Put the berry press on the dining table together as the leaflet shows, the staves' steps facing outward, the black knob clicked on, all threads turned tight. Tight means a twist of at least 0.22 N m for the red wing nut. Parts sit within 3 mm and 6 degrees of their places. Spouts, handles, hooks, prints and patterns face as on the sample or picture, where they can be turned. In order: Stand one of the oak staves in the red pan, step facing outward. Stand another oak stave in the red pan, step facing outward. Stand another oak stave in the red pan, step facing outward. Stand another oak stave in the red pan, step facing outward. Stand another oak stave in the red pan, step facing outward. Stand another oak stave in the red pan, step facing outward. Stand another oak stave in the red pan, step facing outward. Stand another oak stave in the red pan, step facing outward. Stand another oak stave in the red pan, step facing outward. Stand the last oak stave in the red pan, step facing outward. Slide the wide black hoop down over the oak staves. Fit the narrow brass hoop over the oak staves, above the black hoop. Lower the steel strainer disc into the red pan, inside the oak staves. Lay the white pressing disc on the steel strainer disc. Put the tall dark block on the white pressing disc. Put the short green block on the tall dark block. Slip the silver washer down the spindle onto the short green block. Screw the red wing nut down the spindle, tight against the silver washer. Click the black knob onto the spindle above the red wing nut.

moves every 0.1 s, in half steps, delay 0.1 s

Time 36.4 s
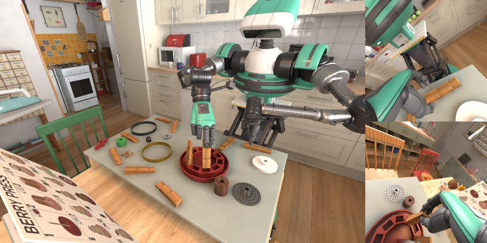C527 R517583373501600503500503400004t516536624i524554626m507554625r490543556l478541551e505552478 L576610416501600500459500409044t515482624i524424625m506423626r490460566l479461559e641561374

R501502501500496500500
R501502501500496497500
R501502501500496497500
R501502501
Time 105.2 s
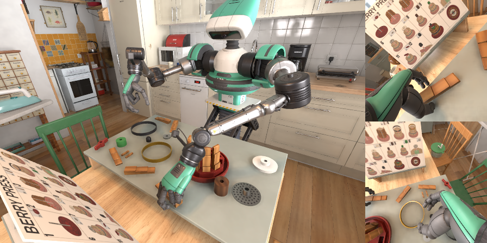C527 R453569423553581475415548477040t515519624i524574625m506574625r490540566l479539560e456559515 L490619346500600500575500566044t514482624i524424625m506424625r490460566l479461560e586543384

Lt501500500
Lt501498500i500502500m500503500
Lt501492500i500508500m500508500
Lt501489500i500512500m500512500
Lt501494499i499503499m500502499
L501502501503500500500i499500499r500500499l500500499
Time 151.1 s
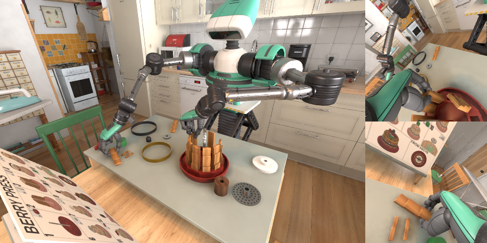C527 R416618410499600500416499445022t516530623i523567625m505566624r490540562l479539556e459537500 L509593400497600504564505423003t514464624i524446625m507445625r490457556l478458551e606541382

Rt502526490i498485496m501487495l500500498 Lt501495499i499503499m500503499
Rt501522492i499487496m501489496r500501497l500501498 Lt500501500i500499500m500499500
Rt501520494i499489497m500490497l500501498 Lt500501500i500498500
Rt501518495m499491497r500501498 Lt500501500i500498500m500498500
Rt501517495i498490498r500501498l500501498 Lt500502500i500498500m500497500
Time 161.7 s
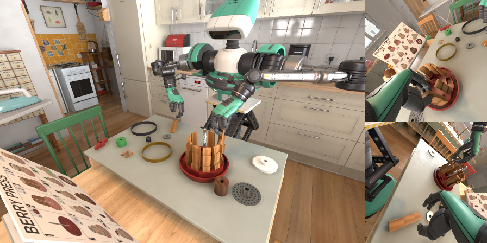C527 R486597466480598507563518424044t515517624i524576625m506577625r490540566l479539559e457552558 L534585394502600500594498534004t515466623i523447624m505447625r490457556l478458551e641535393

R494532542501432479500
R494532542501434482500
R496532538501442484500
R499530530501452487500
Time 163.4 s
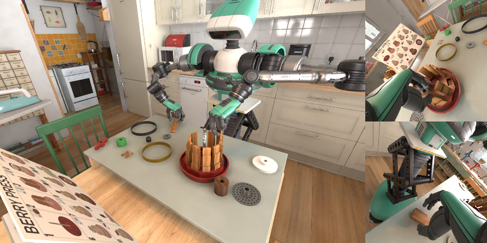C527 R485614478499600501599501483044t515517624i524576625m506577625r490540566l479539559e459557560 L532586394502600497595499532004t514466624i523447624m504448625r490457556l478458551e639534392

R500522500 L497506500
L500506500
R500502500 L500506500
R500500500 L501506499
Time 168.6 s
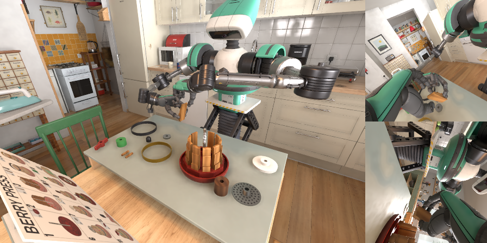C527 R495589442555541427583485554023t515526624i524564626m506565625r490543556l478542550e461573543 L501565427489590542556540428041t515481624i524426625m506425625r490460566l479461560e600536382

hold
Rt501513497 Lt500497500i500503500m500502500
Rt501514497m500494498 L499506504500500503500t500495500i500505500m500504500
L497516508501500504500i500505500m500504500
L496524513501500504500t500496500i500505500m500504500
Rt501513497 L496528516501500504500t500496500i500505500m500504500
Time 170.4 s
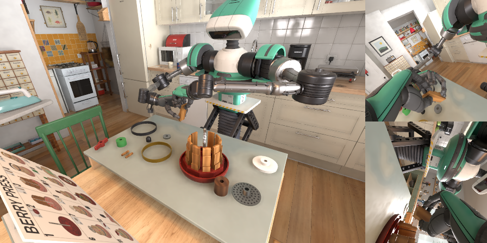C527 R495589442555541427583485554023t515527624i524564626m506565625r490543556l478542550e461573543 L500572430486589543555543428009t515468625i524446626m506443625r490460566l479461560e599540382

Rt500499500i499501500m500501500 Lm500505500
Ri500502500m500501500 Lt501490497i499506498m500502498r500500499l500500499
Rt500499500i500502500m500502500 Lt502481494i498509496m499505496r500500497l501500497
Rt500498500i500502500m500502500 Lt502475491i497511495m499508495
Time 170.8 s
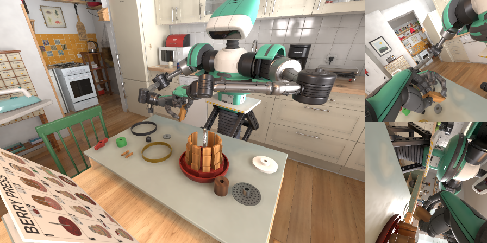C527 R495589442555541427583485554026t515525624i524566626m507566625r490543556l478542550e461573543 L500572430486589543555543428006t515469625i524447626m507447625r490460566l479461560e599540382

Rt500495500i500506500m500506500r500499501l500499501 Lm499509495r500500497
Rt500491500i500510500m500509500r500499502l501497503 Lt503478492i497511496m499510495r500500497l501500497
Rt500494500r500498506l500499504 Lt503479492
Ri500505499r500499504l501498504 Lr500500497
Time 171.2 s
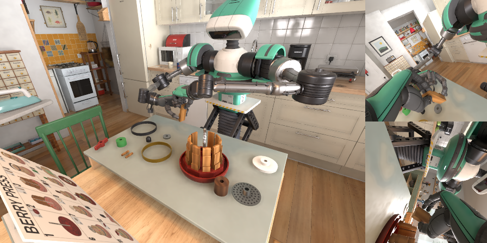C527 R495589442555541427583485554037t515520624i524572626m507572626r490542557l478541552e461573543 L500572430486589543555543428004t515465624i523447625m506446625r491460562l479461556e599540382

Ri500501499r500499506l500499505 Li497512495r500500497l500500498
Rr500499505
Rl500500503
Lr499499498l500499498
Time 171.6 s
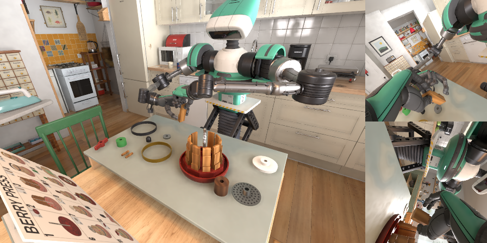C527 R495589442555541427583485554045t515517624i524576625m507576626r490541564l479539557e461573543 L500572430486589543555543428004t515465624i523447626m506446625r491460559l479461553e599540382

Rl500500502
R497498506r500500501
R493494510
R486490517501502499500 Lr500498499l500499499
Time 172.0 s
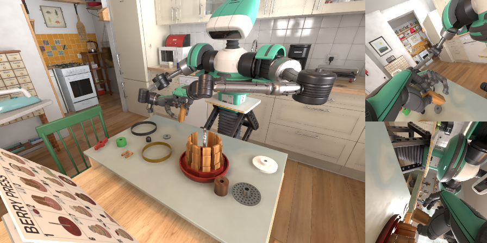C527 R494589442555541427583485554045t515517624i524576625m507576626r490540566l478539560e461573543 L500572430486589543555543428004t515465624i523447626m506447625r490460557l479460552e599540382

R482486524504506499500 L501498499499502501500
R475482528510514496500 L504500496496504501500
R470480530518524493500 L510502490492510500500
R467482527528538489500 L521508479484520499500
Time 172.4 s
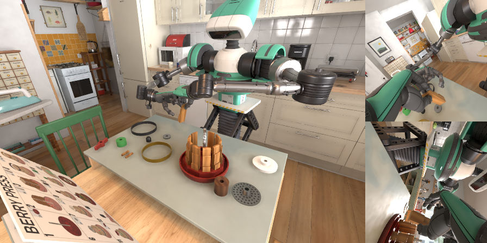C527 R490586447550543425586481547045t515517624i524576625m507576626r490540566l478539560e460570549 L500572430487590541553542426004t515465624i523447626m506447625r490458556l478459551e599540382

R467482521534548486500e501450572 L533516467476530499500e492482503
R467482518538554484500 L542524458467540499500
R469482517540558483500 L549530453460546497500
R467484516541558482500 L551534449459546499500
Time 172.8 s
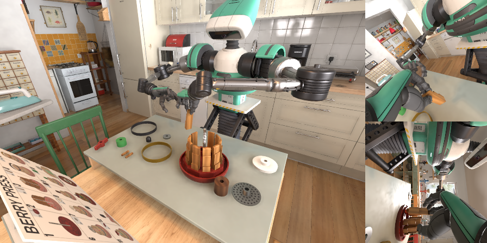C527 R482583452529559424593465508045t515517624i524576625m507576626r490540566l478539560e461561562 L508577422495596526534526410004t515465624i523447626m506447625r490458556l478459551e598537382

R467484516541558484500 L548532446462544499500
R466484514541558484500 L538528448470536499500e497488500
R467482513541558484500 L525522455480524497500e497490500
R466482511541558482500 L514516466489514497500e500496500
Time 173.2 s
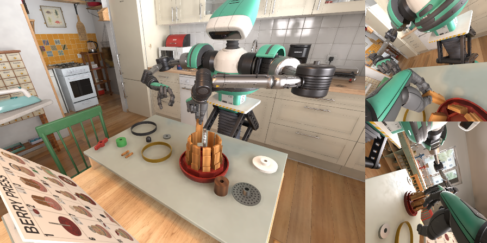C527 R474581455507577437581459459045t515517624i524576625m507576626r490540566l478539560e464548574 L517583411500600503508503400004t515465624i523447626m506447625r490458556l478459551e597535382

R465482510540558483500 L506506477e499496501
R465484510541558482500 L501504490
R465484510542556483500 L501500496
R466488511542558483500
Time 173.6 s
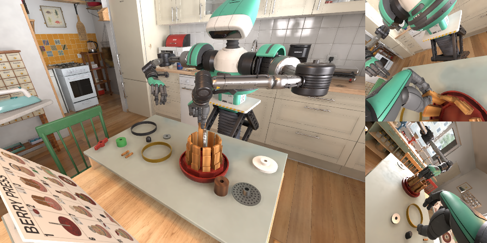C527 R467578458496592462552469420045t515517624i524576625m507576626r490540566l478539560e465541577 L518585406501600500503500400004t515465624i523447626m506447625r490458556l478459551e597534382

R462486510541558484500 L499500499499500501500t502480492i498513494r500499499l500499500
R463486508537554486500
R469488506533546487500 L500498500
R479492504523532492500
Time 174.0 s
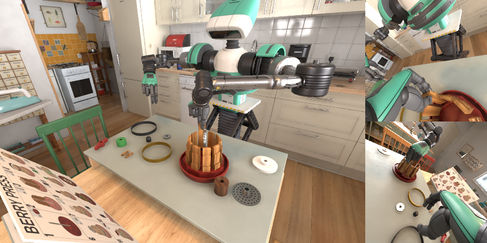C527 R459575461497599490514491401045t515517624i524576625m507576626r490540566l478539560e463543573 L518585406500600499503499400003t514466624i524448625m506447625r490457556l478458551e597534382

R487496504514520494500 Li497511496
R494498503508510497500
R499498501504504499500
hold
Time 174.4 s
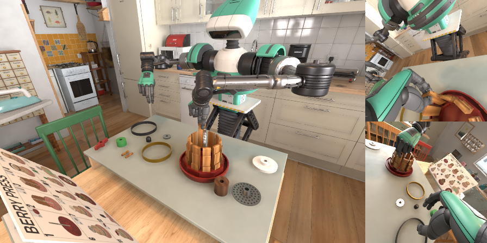C527 R457574462500600500501500400045t515517624i524576625m507576626r490540566l478539560e460545568 L518585406500600499503499400004t514466624i523448626m506446625r490457556l478458551e597534382

hold
L501502496501496499500
L500502492504492496500
L501502490504490496500
L501502490503492497500
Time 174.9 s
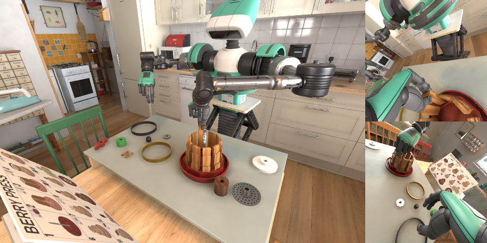C527 R457574462500600500500500400045t515517624i524576625m507576626r490540566l478539560e460545568 L518585405501600501506500400004t514466624i523448626m506446625r490457556l478458551e597535382

L501502493503494497500
hold
hold
L500500500503500500500t503479493i497512494
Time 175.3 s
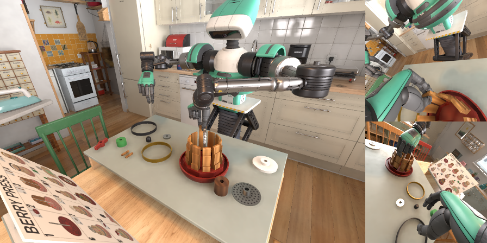C527 R457574462500600500501500400045t515517624i524576625m507576626r490540566l478539560e460545568 L518585404503600503510502401004t514466624i523448626m506446625r490457556l478458551e598535382

L499500499504498499500
L500500497506498500500
R500500500 L500500497504500499500
L499502499504500499500
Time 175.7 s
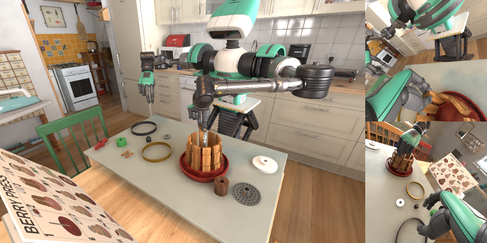C527 R457574462500600500500500400045t515517624i524576625m507576626r490540566l478539560e460545568 L518586404504600505511505401004t514466624i523448625m506447625r490457556l478458551e597536382

L499504501
L500506500
L501506499
L501506499
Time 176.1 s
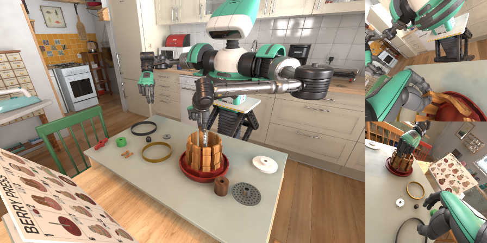C527 R457575462500600500500500400045t515517624i524576625m507576626r490540566l478539560e460545568 L518587404504600507511507401004t514466624i523448625m506447625r490457556l478458551e597537382

hold
L500506500
L500508500
hold
R500500500
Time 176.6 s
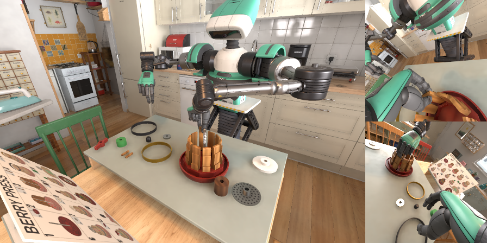C527 R457575463500600500500500400045t515517624i524576625m507576626r490540566l478539560e460545568 L518587403504600507511507401003t514466624i523448625m506447625r490457556l478458551e597537382

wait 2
L501502501
L501498501
L500496500
L500494500
L500492500
hold
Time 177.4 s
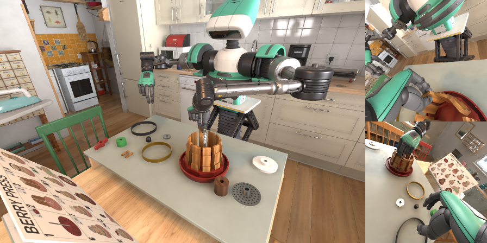C527 R457575462500600500500500400045t515517624i524576625m507576626r490540566l478539560e460545568 L518587403504600507511507401004t514466624i523448625m506447625r490457556l478458551e597537382

hold
hold
L501500501496500501500
L501500504493502504500
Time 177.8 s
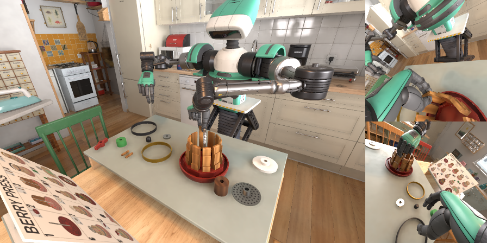C527 R457575463500600500500500400045t515517624i524576625m507576626r490540566l478539560e460545568 L518586403504600507511506401004t514466624i523448625m506447625r490457556l478458551e597537382

L501498504492502506500
L501498504493502504500
L501500501
L500504500499502501500
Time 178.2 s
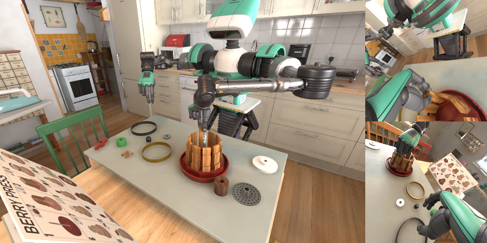C527 R457575463500600500501500400045t515517624i524576625m507576626r490540566l478539560e460545568 L518586404501600502510502401004t514466624i523448625m506447625r490457556l478458551e598536382

L500506500
L500506500
L501506501
L500506500
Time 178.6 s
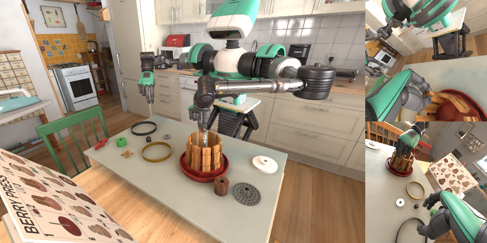C527 R457575463500600500501500400045t515517624i524576625m507576626r490540566l478539560e460545568 L518587404501600501509501400004t514466624i523448625m506447625r490457556l478458551e598536382

hold
L500500500
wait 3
L500504500
L500508500
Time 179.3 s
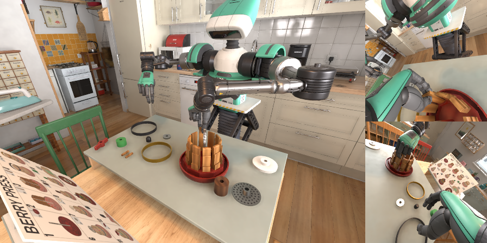C527 R457575463500600500501500400045t515517624i524576625m507576626r490540566l478539560e460545568 L518588404501600501509501400004t514466624i523448625m506447625r490457556l478458551e598537382

L500516500
L500518500t504479492e500500500
L501516501
L500510500
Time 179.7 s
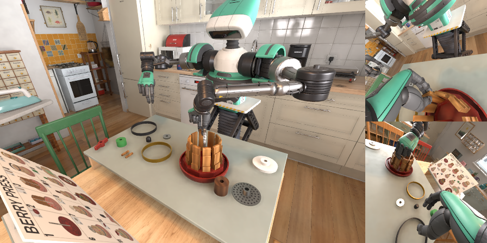C527 R457575463500600500500500400045t515517624i524576625m507576626r490540566l478539560e460545568 L518591404501600501509501400004t514466624i523448625m506447625r490457556l478458551e598537382

L500506500
L500502500
hold
hold
R489510503500504497500t500503500i500499500m500498500 Lt502489497i499506498m500505498
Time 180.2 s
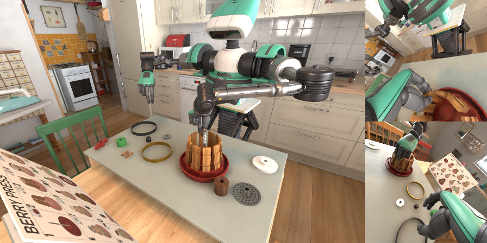C527 R457575463500600500501500400045t515517624i524576625m507576626r490540566l478539560e460545568 L518593404501600501509501400004t514466624i523448625m506447625r490457556l478458551e598538382

R476522507499506496500t500512498i500495499m499494498r500500498l501500498 Lt500499500i500501500m500501500
R456540513499510493500t500504499i500498500m500498499r499500500l501500500 Lt500501500i500499500m500499500
R439556516499516490500t501512498i499494500m500494499r500500498l500501498 Lt500501500i500499500m500498500
R419574518499520484500t500495501i500501501m500502501r500500501l500500501 L500492500t500501499i500498499m500498499
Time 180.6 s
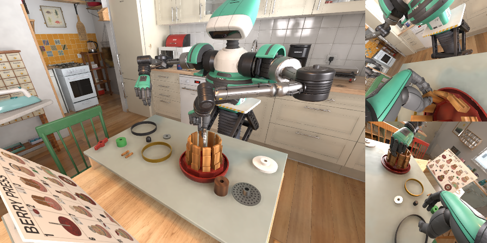C527 R450580464504600499495500400034t515524623i524573625m506573624r490540565l479539559e461545570 L518592404501600501509501400007t514468625i523446626m506445625r490457556l478458551e598538382

R408584521497522483500 L500482500500498500500t500502500i500497500m500497500
R404590525497524483500 L496468504500494500500t500508500i500488500m500490500r500501504l500502503
R404588525497524486500 L492460508501490499500t501512500i500483500m500485500l500501503
R414580524499520487500 L482458518503478500500t501512500i500484500m500485500r500502507l501502506
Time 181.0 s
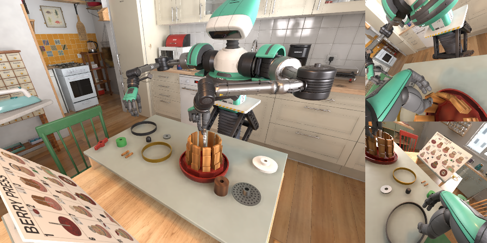C527 R432598469516599496479500402039t515520624i524574626m506574625r490540566l479539560e462547571 L518588404501600501512501401019t514472624i523439625m506439625r490458558l478459552e599537382

R426568520499518487500 L469464528504464499500t501506500i500490500l500501504
R449548511499514493500 L455476540507448499500t500502500r500500504l500500503e503486500
R469530506499508496500 L446486548508438497500m500498500r500500502l500500502e503488500
R484514504e497500494 L443490551510434499500r500500502e500486500
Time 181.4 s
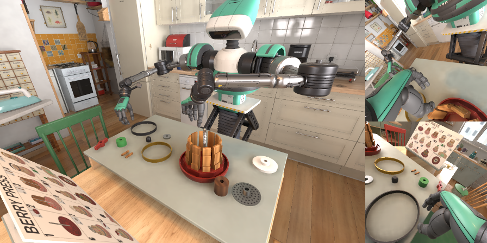C527 R419610472523597493468500405039t515520624i524574626m506574625r490540566l479539560e461553567 L510582411501600505540504408040t515481624i523426625m506426625r490459563l478460557e599534382

R494504503500502500500 L443492554508432500500e499482501
L443494554508432500500r500500502l501500501e494474503
L443498554508432500500r500501501
L442504552508430500500
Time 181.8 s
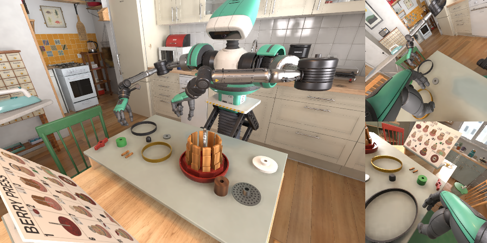C527 R418612473524597492467501406039t515520624i524574626m506574625r490540566l479539560e461553567 L498580422499599511578508437040t515481624i523426625m506426625r490459566l479460559e598530382

L446514551508430500500l500501501
L452522545507436499500
L459528541507440499500e449464517
Re499502499 L460536540507440499500e443508511
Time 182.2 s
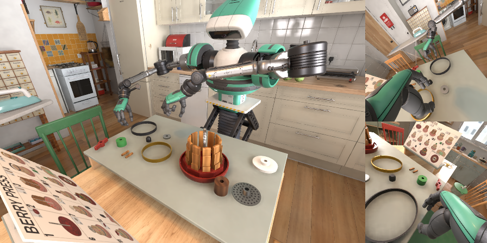C527 R418612473524597492467501406039t515520624i524574626m506574625r490540566l479539560e461553567 L488583432494599515598509480040t515481624i523426625m506425625r490460566l479461560e591521385

L456544541508436500500e432548509
R499498499 L453550541508432500500e418552517
L453552541507430501500e409544528
L453550541506430500500e402542541
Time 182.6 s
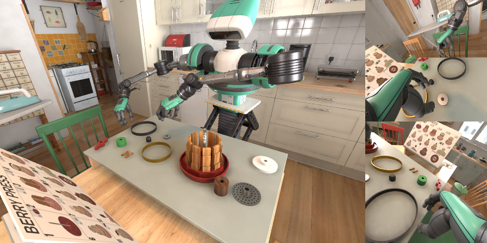C527 R418612472524597492467501406039t515520624i524574626m506574625r490540566l479539560e461554567 L479593440488598518597507525040t515481624i523426625m506425625r490460566l479461560e577526387

L455554542507430499500e400548552
L455554542507430499500e401550565
L456554544507430499500e404552576
L459550541507434499500e417552581
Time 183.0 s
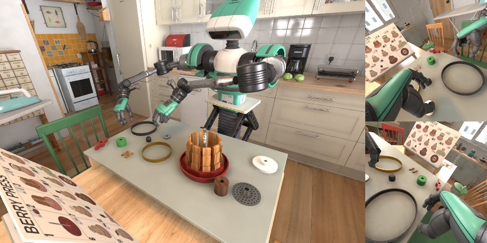C527 R417611472524597492467501406039t515520624i524574626m506574625r490540566l479539560e461553567 L469603448481597515573503568040t515481624i523426625m506425625r490460566l479461560e558535397

L465546535504442499500e432554576
L473532527503456500500e455550562
L484524518503472500500e476544541
L492510508503484500500e490532524
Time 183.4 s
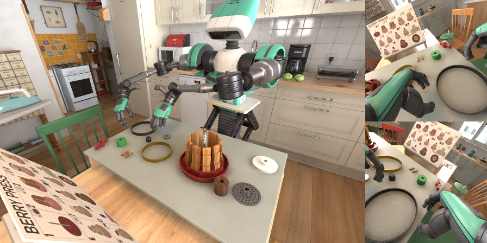C527 R417612473524597492467501406039t515520624i524574626m506574625r490540566l479539560e461554567 L462612455477597511543500590040t515481624i523426625m506425625r490460566l479461560e544546412

L496506501500492500500e497524511
Le499516504
hold
hold
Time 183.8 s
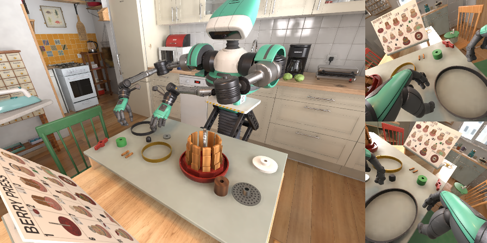C527 R418612473524597492467501406039t515520624i524574626m506574625r490540566l479539560e461553567 L461613456477597510539499592040t515481624i523426625m506425625r490460566l479461560e542551416

hold
R501500501 L501500501
R503510500 L500510500
R501518499 L496520499e503522506
R501522499 L494524497e506530506
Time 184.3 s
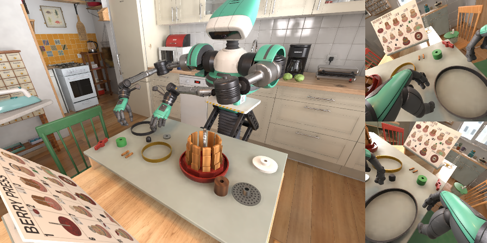C527 R418612473523597492467500406039t515520624i524574626m506574625r490540566l479539560e461554567 L461614456476597510539499592040t515481624i523426625m506425625r490460566l479461560e542552416

R501520499 L496522496e506528506
R503520500 L496520499e503524506
R504516499 L496516501e503524508
R508510500 L493510504e501522510
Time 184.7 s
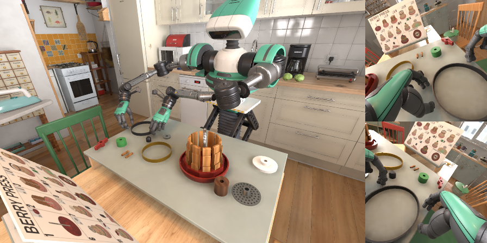C527 R418617472524597492467501406039t515520624i524574626m506574625r490540566l479539560e461555566 L460618455477597511539499592040t515481624i523426625m506425625r490460566l479461560e543557417

R510504499 L493506507e500518511
R513502499 L489506508e499518513
R513500499 L487504510m501499502e497516514
Lm501498502
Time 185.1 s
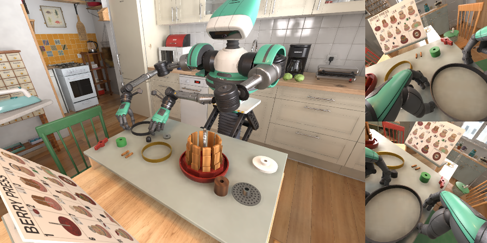C527 R420618472523597492467500406039t515520624i524574626m506574625r490540566l479539560e461555566 L458619456476597510538500592040t515481624i523426625m506427624r490460566l479461560e543561419

R504500499 L496504504
R503500497500498497500 Lt503499500m500497502
Rt501499500 Li501500500
Lm500497503
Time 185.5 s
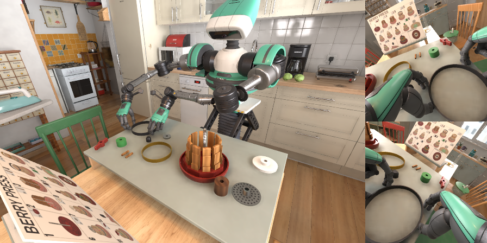C527 R421618472523597493467501406039t514520624i523574626m506574625r490540566l479539560e461555567 L458619456477597510539500592040t513482624i523426625m507427624r490460566l479461560e543562420

Rt502499500 Lt504498501
R503496497 L497502503m500496503
R503490497i501501499 L499496501503500500500t505498500e504514501
R507480493 L503486497e510518496
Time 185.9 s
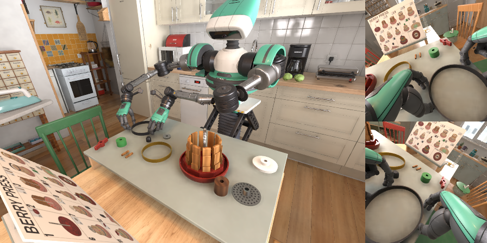C527 R421617472524597493467501405040t514519624i523574626m506574625r490540566l479539560e461555567 L458619456477597510539500592041t513482625i524425625m506427626r490460566l479461560e543562420

R516470487500500500500 L508474489t506497500e513508484
R528458475500502500500t503500500i501501500 L521460476501502501500t506497500m500500499
R542452463500504500500t503501501 L535450459501504501500m500502498
R558448448499504499500i501501501 L548446443501504501500
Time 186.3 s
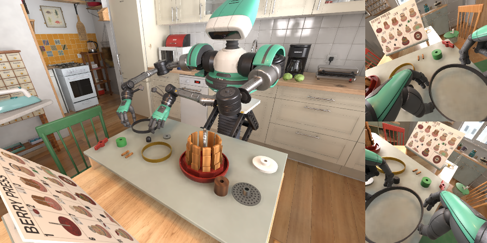C527 R424611469524597492466501406042t514518624i524575625m506574625r490540566l479539560e461553567 L461613453477597511539499592042t514482625i524425625m506424627r490460566l479461560e546564417

R569446439499504499500t502507499i500498500m500497499r500500499l500500499 L559446432500506500500t506497499
R576446432500506500500t502512498i499495500m500495499r500500497l501500497 L565446426500506500500e568472424
R578446431500506500500t502509498i499495499m500496499 L566446425500506500500i500501500e575468428
R578446431499506499500r500500497 L565446426500506500500t506497500e579470435
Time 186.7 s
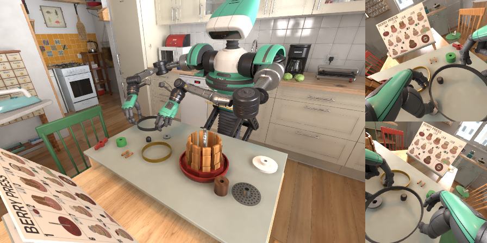C527 R437601457523597492462501407034t513524624i523575625m506571624r490540564l479539558e460553565 L473603439477597512543499590041t514481624i524425625m506425626r490460566l479461560e557560402

R576446432499506499500t503501500i501497500r500500497l500500497 L565446426500506500500e585474441
R576446432500506500500t503499500i501498500m500501500r500500497 L565446426500506500500e589472448
R578446431500506500500t503498501m500501501r500501498l500501498 L565446426500506500500e593470455
R578446431499506499500i500499500l500501500 L566444425500506500500t507497500e598468462
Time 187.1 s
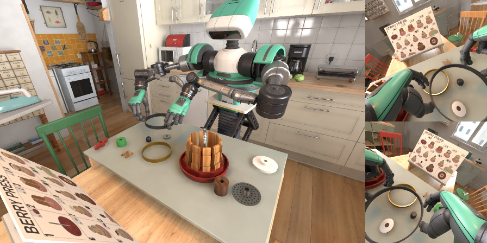C527 R451591443522597490458501409033t513524623i523575625m506570624r490540561l479539555e457555556 L487593424478597513547499588041t514481624i524426626m506425626r490460566l479461560e575554389

R579446432499504499500t502499501m500501501r500501501l500501501 L566446425500506500500e600470470
R579446432499504499500t503499500l500500502 L565446426500506500500e603470479
R578446431500506500500r500500502 L566446428500506500500t507497500
R578452431500506500500 L568450426500506500500
